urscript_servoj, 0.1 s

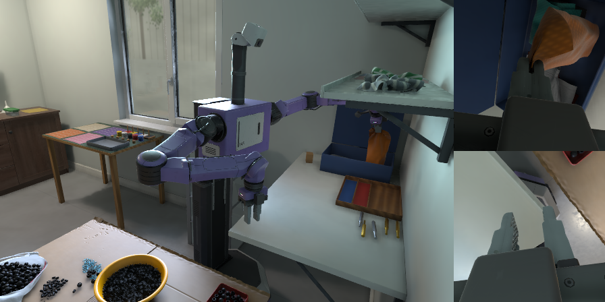R joints 43 77 125 139 -71 -108 111, 343 -255 92, 1 0 -100, -32 -95 0, 30. L joints 134 75 51 82 -80 -114 46, 500 650 287, 5 61 -79, 14 -79 -59, 3. Torso joints 749. Base. Camera 842 -967 651, -62 71 -33, 75 67 2
servoj([0.7422, 1.3520, 2.1826, 2.4213, -1.2314, -1.8921, 1.9452]) # right
rq_move(173) # right
servoj([2.3359, 1.3042, 0.8868, 1.4365, -1.3935, -1.9944, 0.8087]) # left
rq_move(246) # left
set_torso([0.749])
set_base([0.000, 0.000, 0.0000])

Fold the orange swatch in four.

servoj([0.7430, 1.3504, 2.1824, 2.4218, -1.2308, -1.8941, 1.9476]) # right
servoj([2.3396, 1.3002, 0.8840, 1.4470, -1.3885, -2.0083, 0.8226]) # left
rq_move(240) # left
set_base([0.000, 0.000, 0.0002])
